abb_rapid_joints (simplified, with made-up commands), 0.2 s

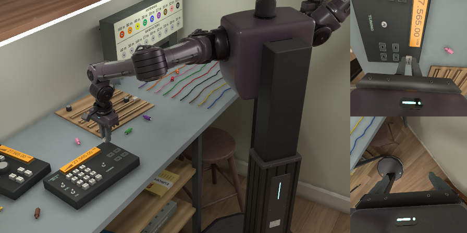R joints 16 136 -6 125 -72 43 123, 325 -394 329, 0 0 -100, 0 -100 0, 110. L joints 72 133 -98 113 -62 3 12, 141 585 94, 6 2 -100, 84 53 6, 15. Torso joints 804. Base. Camera -1244 736 1038, 81 -25 -53, -31 -95 -3
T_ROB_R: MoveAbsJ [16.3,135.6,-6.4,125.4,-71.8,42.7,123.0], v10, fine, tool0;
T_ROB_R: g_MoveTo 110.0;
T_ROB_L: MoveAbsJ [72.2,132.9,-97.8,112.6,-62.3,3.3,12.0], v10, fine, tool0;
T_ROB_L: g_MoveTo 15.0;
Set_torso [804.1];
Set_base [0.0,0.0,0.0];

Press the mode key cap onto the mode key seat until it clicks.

T_ROB_R: MoveAbsJ [16.1,135.6,-6.3,125.3,-71.7,42.7,123.1], v10, fine, tool0;
T_ROB_L: MoveAbsJ [71.0,135.7,-99.6,112.9,-62.8,3.8,9.8], v200, fine, tool0;
T_ROB_L: g_MoveTo 0.0;
Set_base [0.0,-0.1,0.0];
